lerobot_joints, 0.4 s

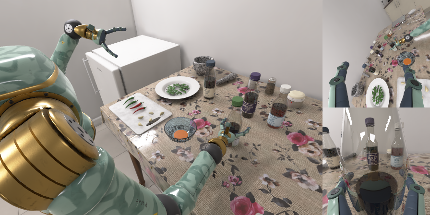R joints 23 12 -22 71 68 9 39, 558 -120 76, 99 17 0, 17 -99 0, 74, tips 0 -43 97, 0 42 97. L joints 6 57 35 127 -71 70 -159, 342 234 368, 59 -75 -30, -66 -23 -72, 83, tips 0 50 96, 0 -49 97. Torso joints 368. Camera 80 -385 542, 44 68 -58, 79 -60 -11
{"right_j1.pos": 22.8, "right_j2.pos": 11.7, "right_j3.pos": -22.2, "right_j4.pos": 71.2, "right_j5.pos": 68.3, "right_j6.pos": 8.7, "right_j7.pos": 39.4, "right_grip.pos": 89, "right_thumb_x.pos": 0.0, "right_thumb_y.pos": -42.9, "right_thumb_z.pos": 96.7, "right_index_x.pos": 0.0, "right_index_y.pos": 42.4, "right_index_z.pos": 97.2, "left_j1.pos": 6.3, "left_j2.pos": 57.3, "left_j3.pos": 35.2, "left_j4.pos": 127.5, "left_j5.pos": -70.8, "left_j6.pos": 69.5, "left_j7.pos": -159.3, "left_grip.pos": 100, "left_thumb_x.pos": 0.0, "left_thumb_y.pos": 49.7, "left_thumb_z.pos": 96.4, "left_index_x.pos": 0.0, "left_index_y.pos": -49.4, "left_index_z.pos": 96.7, "t1.pos": 368.1}

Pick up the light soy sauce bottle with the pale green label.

{"right_j1.pos": 22.9, "right_j2.pos": 11.9, "right_j3.pos": -22.3, "right_j4.pos": 71.1, "right_j5.pos": 68.3, "right_j6.pos": 8.7, "right_j7.pos": 39.6, "right_grip.pos": 79, "right_thumb_x.pos": 0.0, "right_thumb_y.pos": -39.3, "right_thumb_z.pos": 96.5, "right_index_x.pos": 0.0, "right_index_y.pos": 35.6, "right_index_z.pos": 97.2, "left_j1.pos": 6.3, "left_j2.pos": 57.3, "left_j3.pos": 35.2, "left_j4.pos": 127.4, "left_j5.pos": -70.8, "left_j6.pos": 69.5, "left_j7.pos": -159.3, "left_grip.pos": 100, "left_thumb_x.pos": 0.0, "left_thumb_y.pos": 49.7, "left_thumb_z.pos": 96.4, "left_index_x.pos": 0.0, "left_index_y.pos": -49.4, "left_index_z.pos": 96.7, "t1.pos": 368.1}
